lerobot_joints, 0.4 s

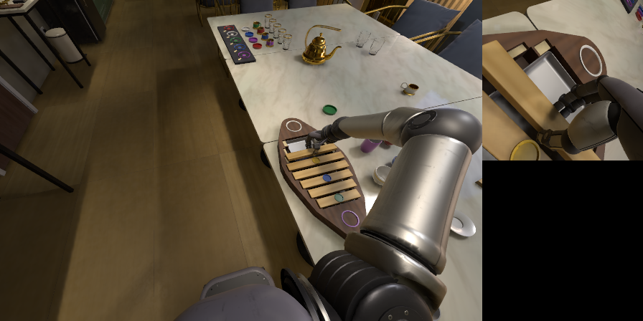R joints 120 52 5 76 -23 -17 -31, 512 -426 62, -16 -1 -99, 99 3 -16, 28, tips 14 18 105, 18 59 106, 4 58 106, -8 34 55. Torso joints 763. Base. Head -15 55. Camera 121 -21 675, 55 -15 -82, -26 -97 0
{"j1.pos": 120.3, "j2.pos": 51.7, "j3.pos": 5.2, "j4.pos": 76.0, "j5.pos": -22.9, "j6.pos": -17.5, "j7.pos": -31.2, "grip.pos": 35, "thumb_x.pos": 14.1, "thumb_y.pos": 17.5, "thumb_z.pos": 105.4, "index_x.pos": 17.6, "index_y.pos": 58.6, "index_z.pos": 105.6, "middle_x.pos": 3.8, "middle_y.pos": 57.9, "middle_z.pos": 105.7, "ring_x.pos": -8.1, "ring_y.pos": 33.9, "ring_z.pos": 55.2, "t1.pos": 763.2, "forward.pos": 0.0, "left.pos": 0.0, "turn_left.pos": 0.0, "pan.pos": -15.0, "tilt.pos": 54.9}

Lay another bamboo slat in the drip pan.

{"j1.pos": 118.4, "j2.pos": 51.7, "j3.pos": 6.4, "j4.pos": 74.9, "j5.pos": -22.6, "j6.pos": -17.8, "j7.pos": -31.5, "grip.pos": 16, "thumb_x.pos": 13.8, "thumb_y.pos": 26.1, "thumb_z.pos": 104.1, "index_x.pos": 17.2, "index_y.pos": 56.0, "index_z.pos": 105.4, "middle_x.pos": 4.0, "middle_y.pos": 52.0, "middle_z.pos": 104.0, "ring_x.pos": -7.9, "ring_y.pos": 34.1, "ring_z.pos": 55.2, "t1.pos": 763.2, "forward.pos": -0.1, "left.pos": 0.0, "turn_left.pos": 0.0, "pan.pos": -15.0, "tilt.pos": 54.9}
